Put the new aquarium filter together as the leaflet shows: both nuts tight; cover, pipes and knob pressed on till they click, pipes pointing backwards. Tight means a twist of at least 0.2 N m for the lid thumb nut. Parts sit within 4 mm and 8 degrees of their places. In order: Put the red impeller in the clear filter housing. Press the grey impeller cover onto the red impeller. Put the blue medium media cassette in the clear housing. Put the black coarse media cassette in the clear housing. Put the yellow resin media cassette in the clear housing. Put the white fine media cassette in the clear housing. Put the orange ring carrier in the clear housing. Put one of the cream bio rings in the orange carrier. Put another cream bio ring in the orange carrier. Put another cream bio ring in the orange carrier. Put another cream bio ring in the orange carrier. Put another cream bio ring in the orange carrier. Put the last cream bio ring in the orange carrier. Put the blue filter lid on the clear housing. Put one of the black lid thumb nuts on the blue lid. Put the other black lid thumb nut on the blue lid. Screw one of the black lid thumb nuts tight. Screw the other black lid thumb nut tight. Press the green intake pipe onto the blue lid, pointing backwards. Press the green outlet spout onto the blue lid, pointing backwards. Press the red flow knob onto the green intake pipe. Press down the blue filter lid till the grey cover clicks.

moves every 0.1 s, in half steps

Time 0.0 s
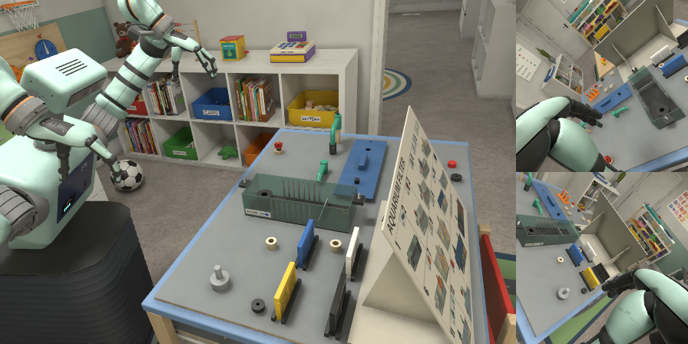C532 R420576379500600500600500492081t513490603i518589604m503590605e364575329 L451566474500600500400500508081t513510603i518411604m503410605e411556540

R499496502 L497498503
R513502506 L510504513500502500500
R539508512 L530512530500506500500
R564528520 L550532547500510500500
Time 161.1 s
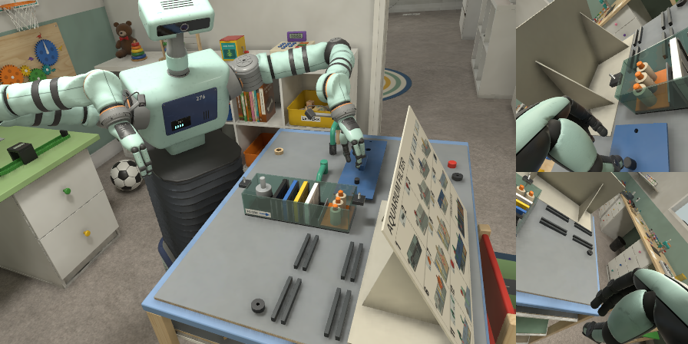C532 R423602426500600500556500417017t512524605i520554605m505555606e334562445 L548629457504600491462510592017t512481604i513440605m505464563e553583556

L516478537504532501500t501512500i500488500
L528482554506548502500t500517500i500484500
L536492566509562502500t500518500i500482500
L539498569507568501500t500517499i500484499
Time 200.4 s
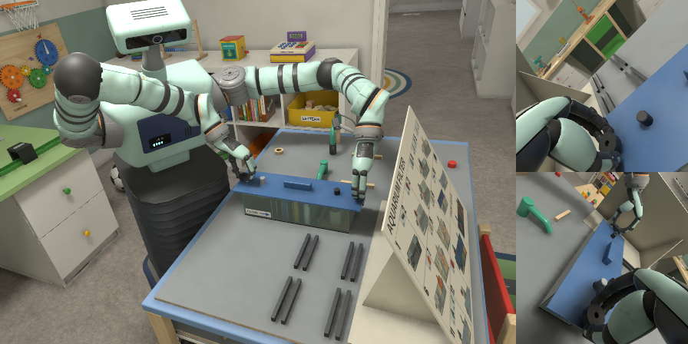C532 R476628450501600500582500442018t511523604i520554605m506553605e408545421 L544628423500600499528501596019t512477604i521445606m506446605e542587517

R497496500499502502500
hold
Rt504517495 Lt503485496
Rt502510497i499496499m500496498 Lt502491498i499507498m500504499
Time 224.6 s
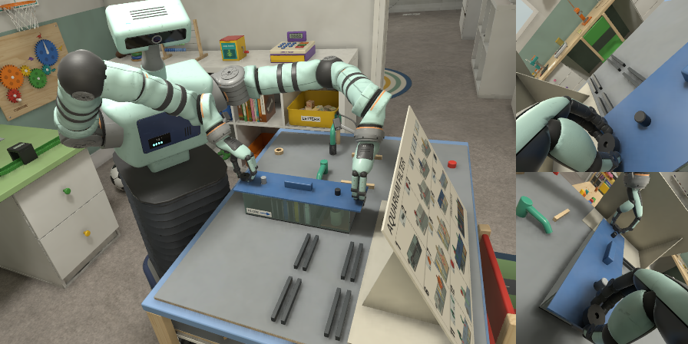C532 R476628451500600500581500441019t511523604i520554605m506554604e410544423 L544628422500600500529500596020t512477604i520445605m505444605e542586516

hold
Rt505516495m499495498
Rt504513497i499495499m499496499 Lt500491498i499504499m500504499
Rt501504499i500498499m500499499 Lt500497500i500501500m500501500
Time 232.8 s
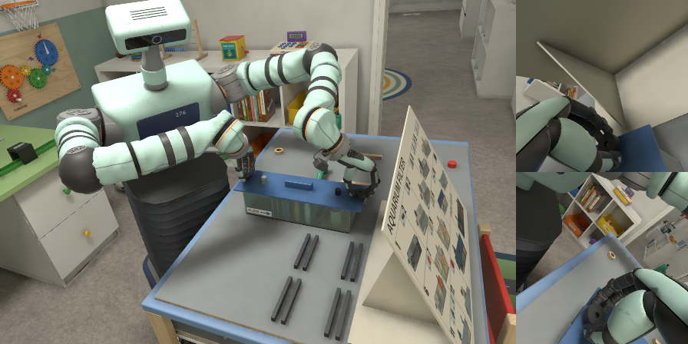C532 R477628452499600500543500590019t512523604i521555605m505555605e403583401 L545628422500600500400500508020t513477605i520445605m505445605e533571498

R497496500500604500500i498492498m500492498e456418497 L497496500499602502500t501487496
R498498499500602500500 L499498502499602502500t501486496i499508498m500507497
R497496500500598497500 L497498503499600502500t501484495m500508497
R497498500500596497500 L499498502499598502500
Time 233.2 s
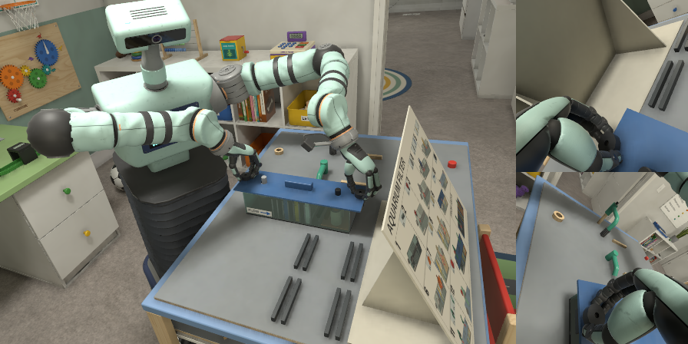C532 R477628452499600499590501543019t512523604i520555605m506555605e397561404 L545628422500600500428500569019t513476604i520444605m505445605e540577514

R497498500500600500500 L497498500500600500500i499509497
R497496500500604500500 L497496500500602500500
R497498500498606499500 L499496502499602502500
R497496500498592499500 L497496500497590503500
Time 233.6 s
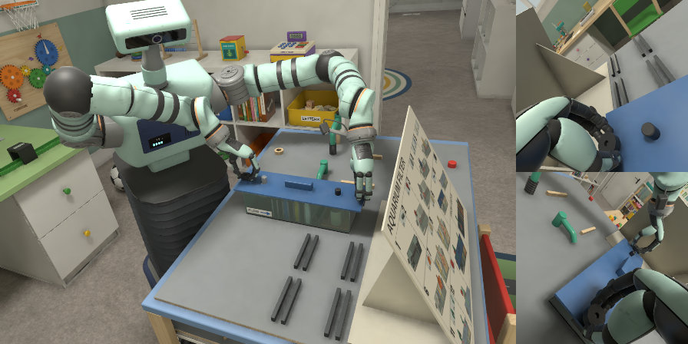C532 R477628452500600501595501468019t512523604i520554605m506555605e407548417 L545628422500600501496499600019t513476604i521445605m505445605e542583518

R497496500498552499500 L497496500497552500500
hold
Rt504517496m499492497 Lt501488496i498507498m500507497
Lt501489497i498506499m500506498
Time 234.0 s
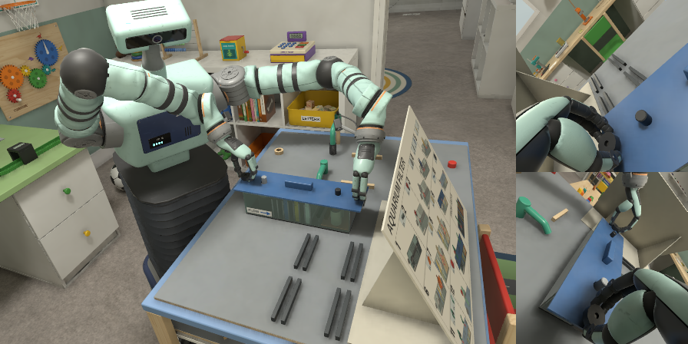C532 R477628452501600500579499439019t512522604i520554605m506554605e410544424 L545628422500600500529500596019t513477604i521445605m505445605e542586516

Rt502511498i499495499m499495498 Lt501493498i499504499m500504499
Rt500503499i500499500m500499500 L496496502500498500500t500498500i500501500m500501500
R497498500499498502500t499499499i500501500m501501500 Lt499500500i501500500m500499500
R497498500500496500500i500501500m501502500 L497496500500498500500t500501500i501499500m500499500
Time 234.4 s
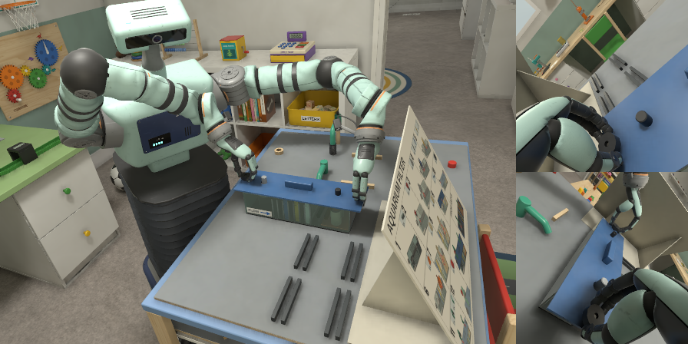C532 R477628452500600500580500440022t512521605i520555606m505555606e411544424 L545628422500600500528500596022t513478605i521444605m505445606e542586516

R497498500500484500500t499499500i500502500m501503500 L497496500500484500500t500501500i500498500m500498500
R497498500502448501500t499498500i500503500m500503500 L496498502503448500500t500502500i500497500m500497500
R497498500502416501500t500495500i500506500m500506500 L496498502503416500500t500505500i500495500m500494500
R496498499502402501500 L496496499501402498500i500496500
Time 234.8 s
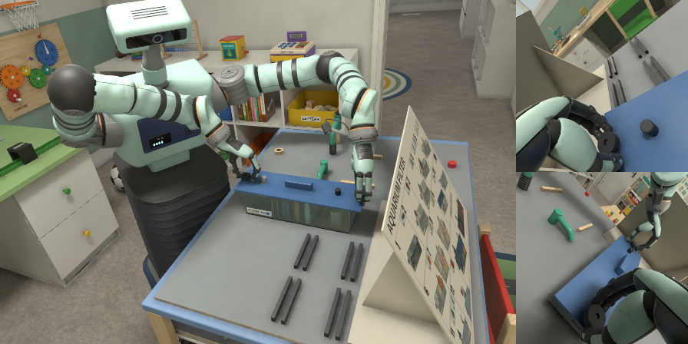C532 R477628452499600500596501472028t512518604i520558606m506559606e404551413 L545629422499600501491499600027t513481605i521441606m505441606e542582519

R496498499503398500500t501498500 L496496499500400497500t500503500i499497500e489464475
R500496500501400498500e467576446 L499496502500402497500
R502496501501402498500m499500500 L499494502498404499500
R500498500503400500500 L499496502501400498500
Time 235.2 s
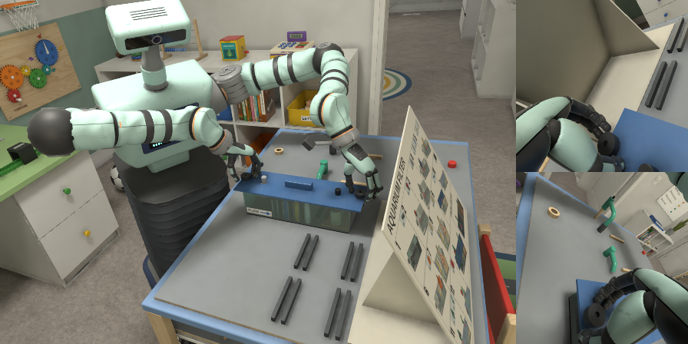C532 R477628452498600499589502546033t512516604i520562606m506562606e397566402 L545629422499600500425499567033t513483605i520438606m505438606e539575512

R499498502503396500500 L497496500501396498500
R497498500503396500500 L496496499503396497500
R497496503503402500500 L496494502504404498500
R499496504503438500500 L496494502503442497500
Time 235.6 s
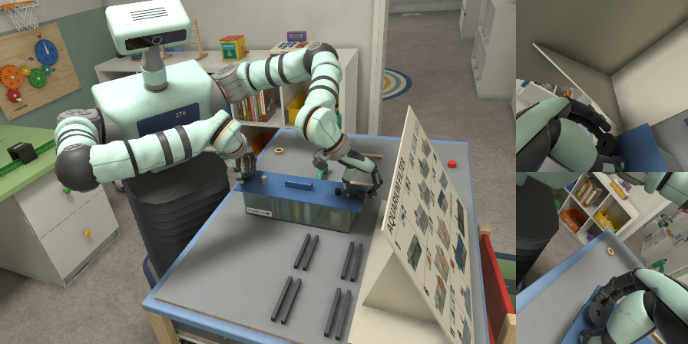C532 R477628451499600499531501595033t512516604i520562606m505562606e405584402 L545629422499600500400499496033t513483605i520438606m505438606e531570495

R499496504 L496494502501480498500
hold
hold
hold
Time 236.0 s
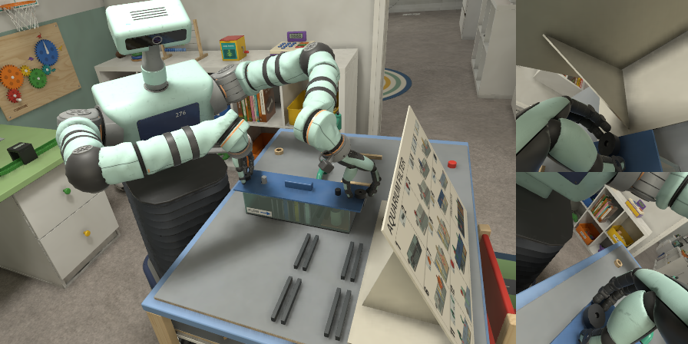C532 R477628452499600500522501598033t512516604i520562606m505562606e407585403 L544628422500600500401500487033t513483605i520438606m505438606e529569492

L499498502
hold
L499498504
hold
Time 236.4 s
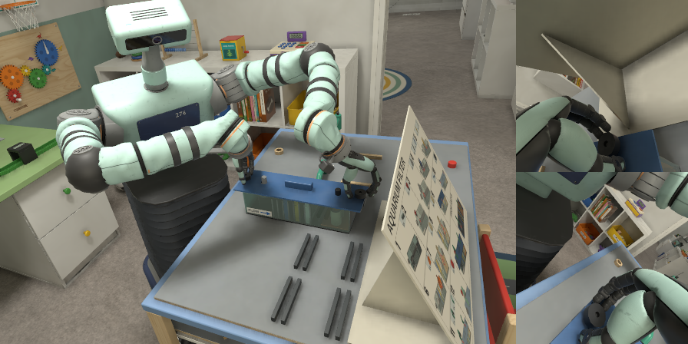C532 R477628452499600500522500597033t512516604i520562606m505562606e407585403 L545628422500600500401500487033t513483605i520438606m505438606e530570493

hold
hold
Rt500505500i500494500m500494500 L497496500t500494500i500506500m500506500
hold
Rt500505500i500493500m500494500 Lt500494500i500506500m500506500
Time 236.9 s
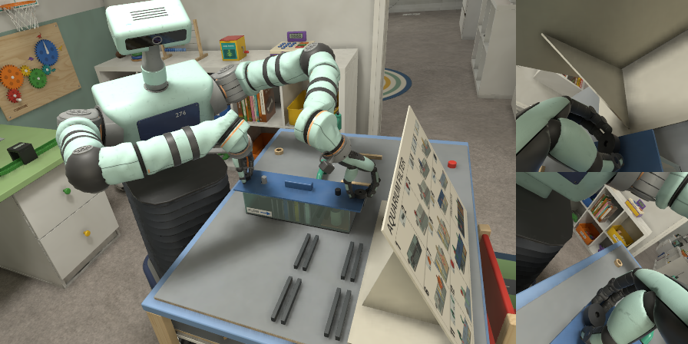C532 R477628452499600500522500597025t513520604i520557606m505557606e407585403 L545629422499600501401500487024t513479605i520443606m505443606e530570493

Rt500504500i500493499m500494499 Lt500495500i500506500m500506500
Rt500504500i500498499m500494499 Lt499500500i500506500m500506500
Rt500499500i499497499m500499499 Lt500497499i500502499m500502499
Rt500506499i499495499m500498499 Lt500490497i499504498m500504497
Rt501512497i499491498m500495498 Lt501483495i499506497m500506496
Rt502516495i499489497m500492497 Lt501482495i499507498m499507497
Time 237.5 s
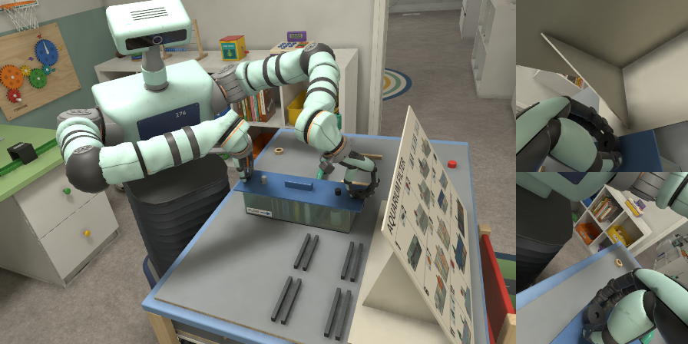C532 R477628452499600500522500597021t513522604i520556606m505555605e407585403 L545629422499600500401499487020t513478604i520446605m506445605e530570493

Li499508498m499508497
R497496500500524500500t501515496i498488497m500492497 L497494503500524500500
R494498501500566500500 L497496503500566500500e531516547
R494498501498594499500t502515496 L499496502500594500500
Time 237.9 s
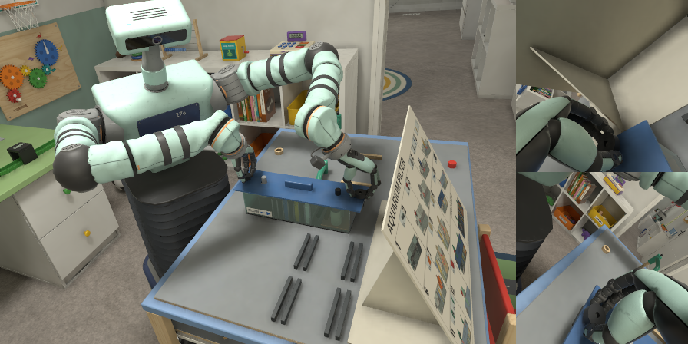C532 R477629452499600499553501585018t511524604i521554606m505554605e403582401 L545629422499600501402499520019t514477604i520446605m505446605e533571498

R497496500498602499500 L499496502500602500500
R497496500501602498500 L499496502498602499500
R494498501501598498500 L499496502497598500500
R494498501500598500500t505516495i498490497 L499496502499596502500
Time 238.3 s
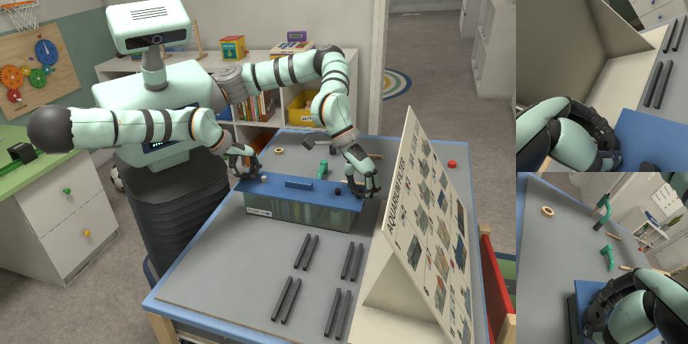C532 R477629452499600500597501524018t511524604i521554606m505554605e397563404 L545629422500600501442499582019t514477604i520446605m505446605e540577514

R496496502498600499500 L499496502499600502500
R496496502498604499500 L497496500499604502500
R496496502498606499500 L498496499499604502500
R497496503497588497500 L498496499496586502500e499530476
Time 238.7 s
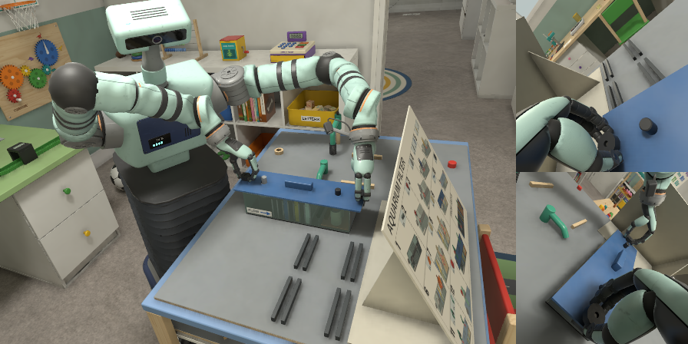C532 R477629452499600501587501450018t512523604i521554606m505554605e407549417 L545629422500600501515499599018t514477605i520446605m505446605e542583518

R497496503497546497500 L497494500496548502500
R496496502498514499500 Lt498484495
hold
hold
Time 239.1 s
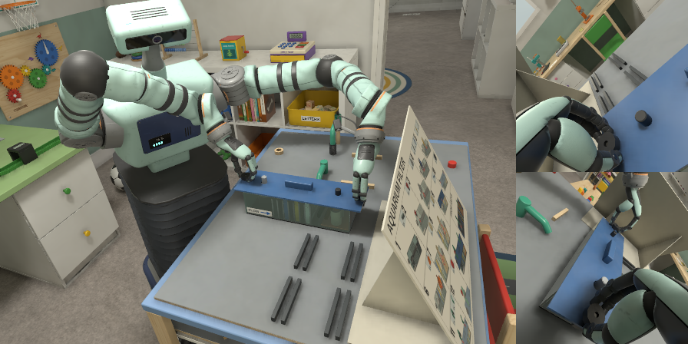C532 R477628452500600500579500439018t512523604i521554606m505554605e411545423 L545629422500600500527500596018t514477604i520446605m505446605e542585516

Rt503510498i498493498m500496499 Lt499490498i499505499m500504499
R496496502500498500500t500502500i500499500m500499500 L497496500500498500500t500498500i500501500m500501500
R496496502500496500500t500499500i500501500m500501500 L497496500500496500500t500501500i500499500m500499500
R499498502500490500500t500498500i500501500m500501500 L497496500501490498500t500501500i500498500m500499500
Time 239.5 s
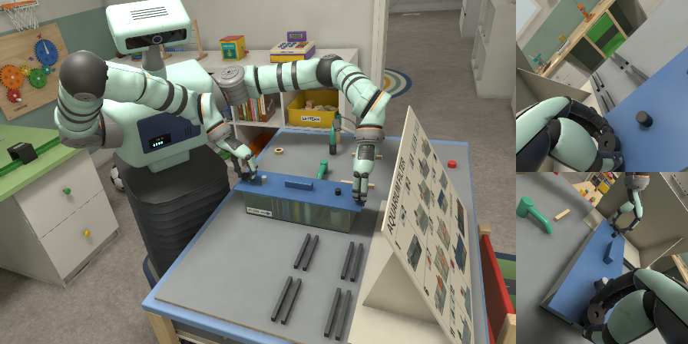C532 R477628452500600500581500441021t512522605i522556606m505555606e410545423 L545629422500600500525500597022t514479605i521445606m505445606e542585516

R499498502500456500500i500501499m500502499 L497496500501456498500t500502500i500498500m500498500
R497498503502420501500t500498500i500502500m500502500 L497496500500420500500t500502500i500497500m500497500
R496498499502404501500t500494500i500508500m500506500 L494496501498404499500t500505500i500493500m500494500
R496498499500398500500t501495500i499506500m500506500 L496494502498400499500t499504500
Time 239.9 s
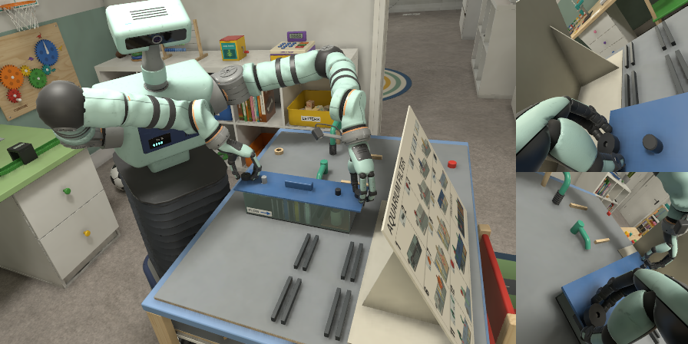C532 R476629452498600500600502498029t512518605i522561606m505560606e402554410 L544629422500600501466499594029t514482605i521440606m505440606e541579518

R497498500501400498500t501497500 L497494500498402499500
R502496501503404500500m500502500e480584455 L499496502500404500500i499499500
R503496500503402500500 L499496502501402498500m501500500
R500498500503398500500i499499500m500499500 L497496500501398498500
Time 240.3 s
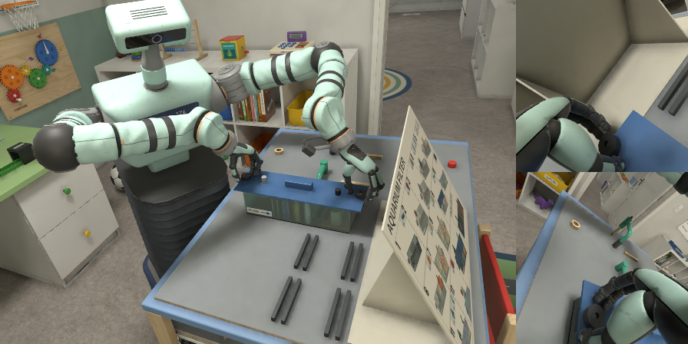C532 R477628452499600499574502567034t513517604i521563606m505563605e398571401 L545628422499600500411500545034t513484605i520437606m505438606e538573509

R497498500503394500500 L496496499501396498500
R497498503502398501500 L496496502503400497500
R498496506502432501500 L496494502503434497500
R498496506502472501500 L496494502501474498500
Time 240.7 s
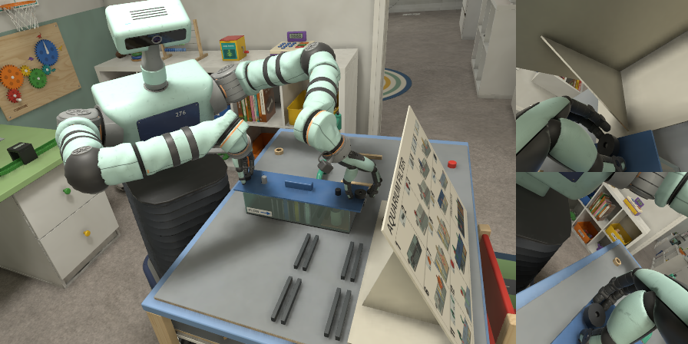C532 R477628452499600500522500597033t513517604i520562606m505562605e407585402 L545628421501600500401500488034t513484605i520438606m506438606e530569493

R496496505500494500500
R497496503
hold
hold
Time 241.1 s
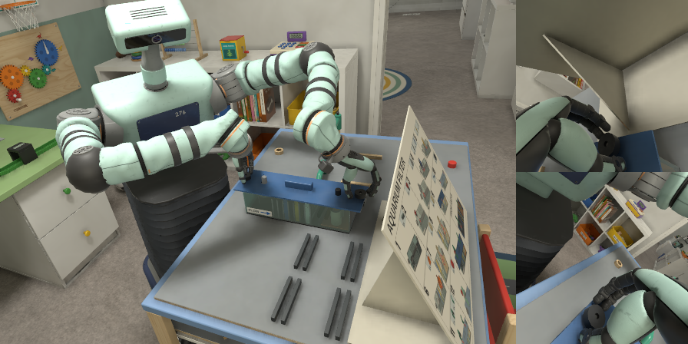C532 R477628452500600500522500598033t513517604i520562606m505562605e407585403 L545628422501600500401501487034t513484605i520438606m506438606e529569492

Rt500504500i500494500m500495500 Lt500494500i500506500m500505500
Rt500505500 Lm500506500
Rt500505500i500493500m500495500 Lt500494500i500506500m500506500
Rt500504500i500493500m500495500 Lt500494500i500507500m500506500
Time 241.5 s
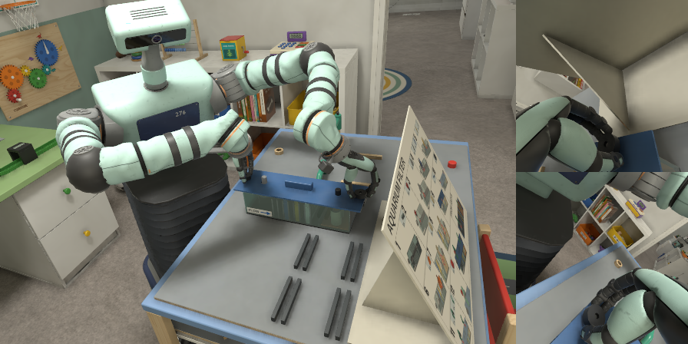C532 R477628452499600500522500598024t513520605i520556606m505558605e407585403 L545628422501600500401501487024t513479605i520443606m506442606e529569492

Rt500499500i500493500m500495500 Lt499497499i500507499m500501499
Rt500499500i500499499m500495500 Lt500495498i500503499m499504498
Rt500504499i500496498m500499499 L496496502t501489497i499505498m499506497
Rt501512498i499493498m500497498 Lt501487497i499505498m499507498
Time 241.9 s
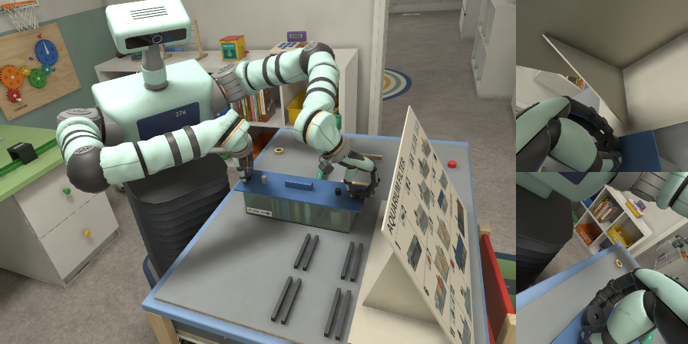C532 R477628452499600500522500598021t513520605i520554606m505555606e407585403 L545628422500600500401500487020t513477604i520445606m505444605e529569492

Rt501517496i499490498m500494497 Li499506498m500506498
Rt501517495i498489497m499492497
R497498500500516500500t501517495i498488496 L497496500500516500500
R497498500500558500500m499492497 L496496502500556500500e526512540
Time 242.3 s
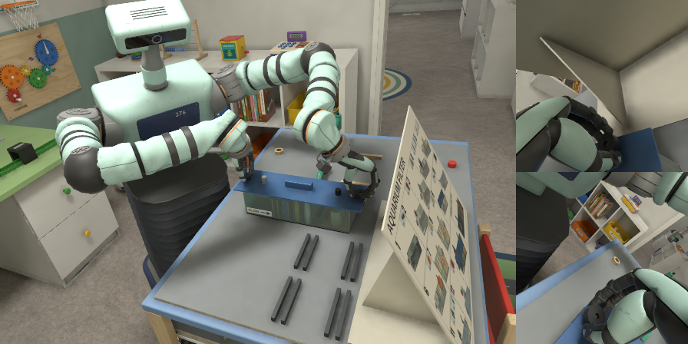C532 R477628452499600500533500594018t513523604i521553606m505554605e406585402 L545628422500600500400500498020t513477605i520445605m505444605e530570494

R498498499497592500500 L496496502500590500500
R498498499498604499500m500492497 L497496503499602502500i499507498m500506498
R498498499501604498500e471402513 L497496503500602503500t500487496i499508498m500507498
R498498499501598498500 L497496503500598500500t500486495i498510497m500508497
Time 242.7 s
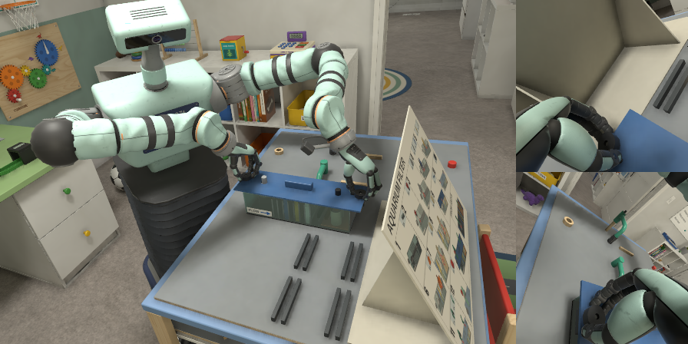C532 R477629452499600500590501545018t513522604i521552606m505554605e398568402 L544628422500600501426499567019t514476604i520444605m505444605e539575510

R497498500498596499500 L497496503499598502500t500485495m500509497
R497498500498600499500 L497496503499600502500e512520536
R497498500500604500500 L499496502499602502500
R497496500500606500500 L499496502499602502500
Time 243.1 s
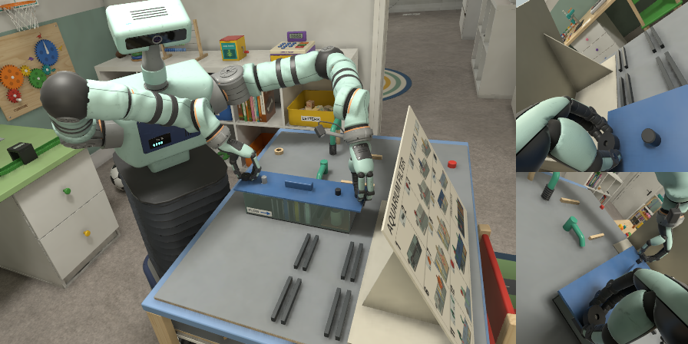C532 R477629452499600501595502470018t512522604i521552606m505554605e404551413 L544628422500600501494499600019t514476604i520444605m505444605e542579519

R497496500498594499500 L497496500499592502500
R497496500497556497500 L496496502499556502500
L496494502499518502500
R496498499500504500500t504518495i498491497
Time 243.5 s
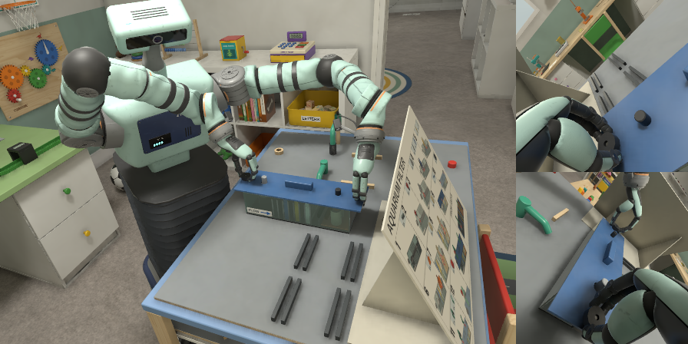C532 R477628452500600500579500439018t512522605i521552606m505554605e411544425 L545628422500600500528500596019t514476604i520444605m505444605e542585516

hold
hold
R496496502500498500500t502513497i498493498m500495498 Lt499490497i499507498m500506498
Rt500504499i500498499m500499499 L496496502500498500500t500497499i500502499m500502499
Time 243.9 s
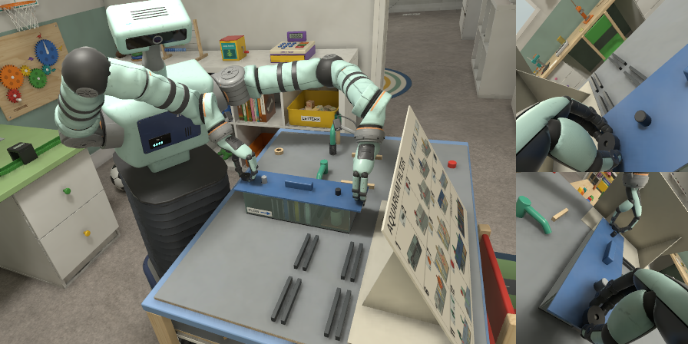C532 R477628452500600500580500439019t513521605i521552606m505554605e411544425 L545628422500600500527500596020t514476604i520445605m505444605e542585516

R499498502502496501500t500499500i500501500m500501500 L496496502500496500500t500501500i500499500m500499500
R499498502502490501500t500499500i500501500m500501500 L496496502500490500500t500501500i500498500m500498500
R496498502500456500500t500498500i500502500m500502500 L497496500501458498500t500501500i500498500m500498500
R496498502500420500500t500498500i500502500m500503500 L497496500501422498500t500502500i500497500m500498500
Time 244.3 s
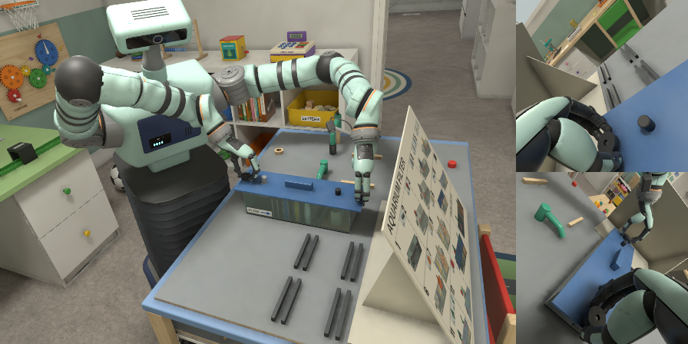C532 R477628452499600500592501460023t513519605i521554606m505556605e408547420 L545629422500600501503499600024t513478604i520442605m505442606e542583518

R496498499503402500500t500494500i500508500m500506500 L496496499500404500500t500505500i500495500m500495500
R496498499503396500500t500495500i500508500m500506500 L496496499500398500500i500496500
R497496500501398498500t500498500i499506500 L497496500498400499500m501497500
R499496502501402498500t500501500e481594451 L499494502500404497500
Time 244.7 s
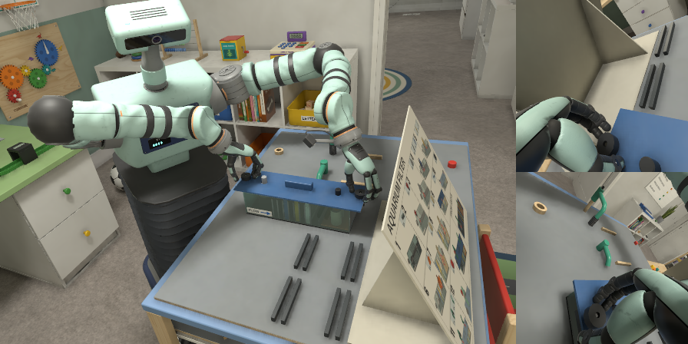C532 R477629452498600499596502526034t513515605i521562606m505561605e398559406 L544629422499600500441499581032t513482604i520438605m505438606e540576515

R499496502501402498500 L499496502501402498500e474474429
R498498499503398500500 L498496499501398498500t499501500
R499498502504394501500 L497494500503398497500
R496498505506396499500 L496496502503400497500
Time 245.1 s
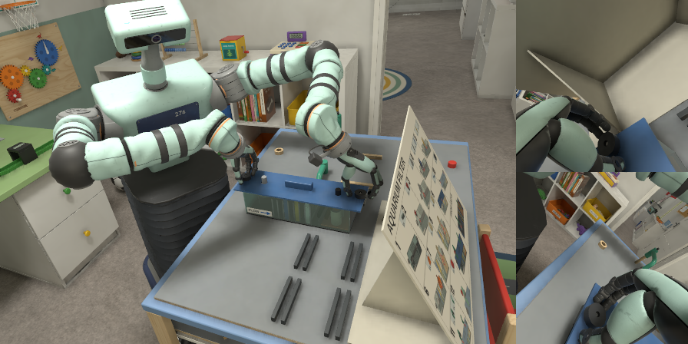C532 R477629452499600499542501591034t513516605i520562606m505562605e402580401 L545629422499600499400499508033t513483604i520438605m506438606e534570500

R498496506504430498500 L497494500503432497500
R499496504501474498500 L496494502501474498500
R497496503500494500500
hold
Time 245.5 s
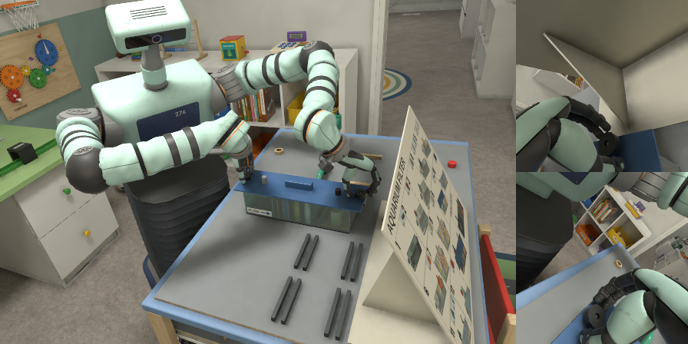C532 R477628452500600501521499598034t513516605i520562606m505562605e407585403 L544628422500600499401500487033t513484604i520438605m506438606e529568493

hold
Rt500503500i500497500m500499500 Lt500498500i500502500m500503500
Rt500506500i500493500m500495500 Lt500495500i500505500m500506500
Rt500506500
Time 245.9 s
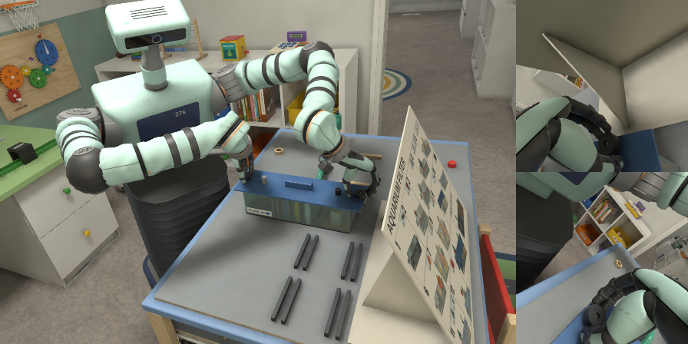C532 R477629452500600501521499598029t513518605i520560606m505561605e407585403 L544628422500600500401500487030t513482604i520440605m506440606e529568493

Rt500506500i500493500m500495500 Lt500496500i500505500m500506500
Rt500503500i500493500m500495500 Lt500496500i500505500m500506500
Rt500500499i500498499m500495500 Lt500496500i500505500m500501499
Rm500495500 Lt500499500i500501500m500503499
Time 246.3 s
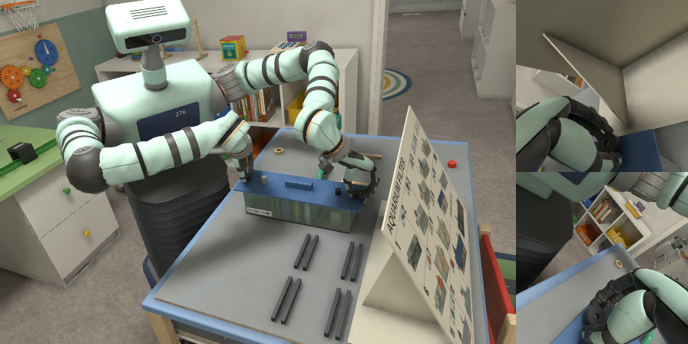C532 R477629452500600501521499598022t513520605i520555606m505555606e407585403 L545628422500600500401500487022t513478605i520445606m506444606e529568493

Rt500505499i499495499m500499500 Lt501493498i499503499m499505498
R497496500t501512497i499491498m500498498 Lt501489497i499505498m499508497
Rt501516497i499490498m500496498
R497496500500504500500m500495498 L497496500500502500500t500489497i499506498m500508497
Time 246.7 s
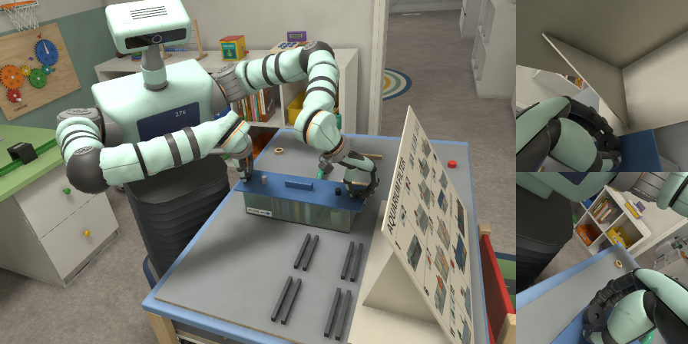C532 R477629452500600501522499598019t513522604i521554606m505554605e407585403 L545628422500600500401500487020t513477604i520445605m505445605e529568493

R497496500498536499500 L497496503500536500500
R497498500497578500500i498490497 L497496503500578500500i499505499
R499498502498600499500t503515496i498489497m500494498e451436487 L497496503500598500500t500488497e542524572
R499498502498604499500t503517495i497488496m500494497 L497496503500602500500t500487496i499507498m500508497
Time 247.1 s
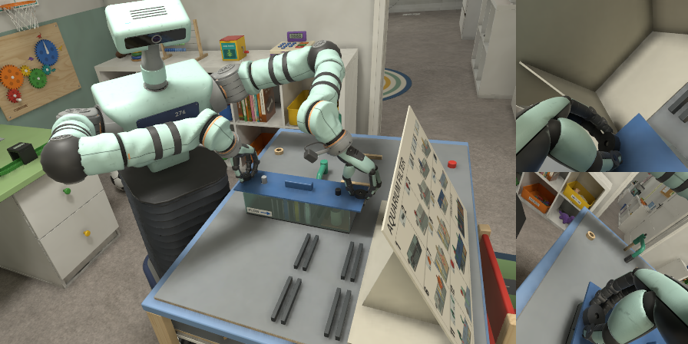C532 R477629452499600499573501568018t512522605i521553606m506554605e400577400 L544628422500600501410500544020t513477604i520445605m505445606e536571504

R499496502501602498500t504518494 L497496503500602500500t500485496i499508498m499509497
R499496502501598498500 L500498503499598502500m499510497
R497496500500596500500m499495498 L500498503499598502500
R499496502500600500500 L500496503499600502500
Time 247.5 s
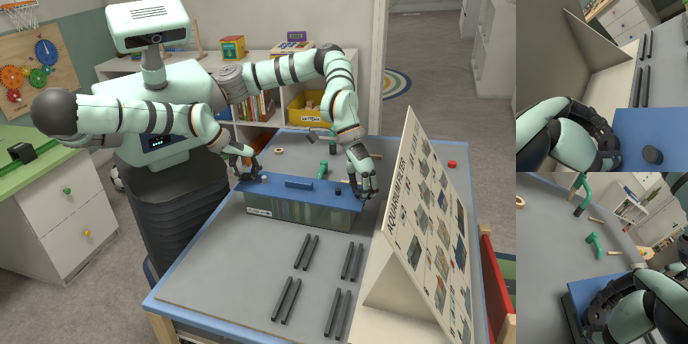C532 R477629452499600500600501500018t511522604i520553606m505553604e400556408 L544628422500600502465499594019t513476604i520445605m505445606e541577517

R499496502498606499500 L500496503499602502500
R499496502498606499500 L502498501499602502500
R499496502496578499500 L500496500499576502500
R500496500496534499500 L499496502499536502500
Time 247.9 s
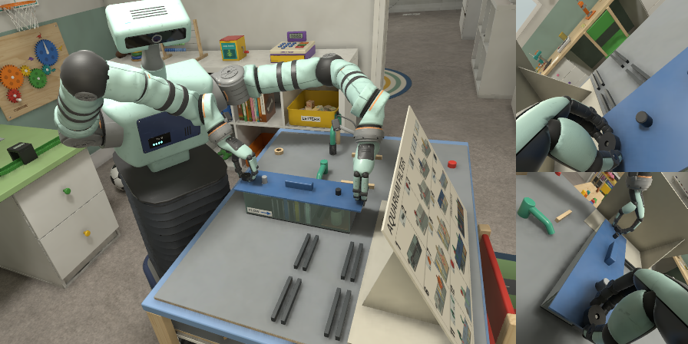C532 R477629452500600500580500440018t511522604i520553606m505553605e411545423 L545628422500600501527499596019t514477604i520445605m505445606e542584516

Lt498485495
L496496499t498487496i499507498m500508497
Rt505518495 Lt498490497i499505498m500506497
Rt502508498i499495498m500498499 Lt499495499i500502500m500503499
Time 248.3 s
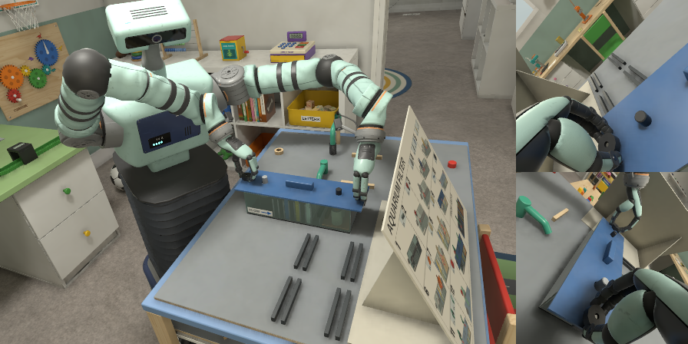C532 R477629452500600499579499439019t512522604i520553606m505553604e411544424 L545628422500600501528499596019t513478604i520446605m505446606e542585516

Rt499500500i500501500m500501500 L497496500500498500500t501499500i500499500m500499500
R497496500500498500500t500499500 L497496500500496500500t501500500i500499500
R497496500500496500500t500499500i500502500m500502500 L499496502500496500500t501501500i500498500m500498500
R496498502502472501500t500498500i500502500m500502500 L497498500500472500500t500501500i500497500m500498500
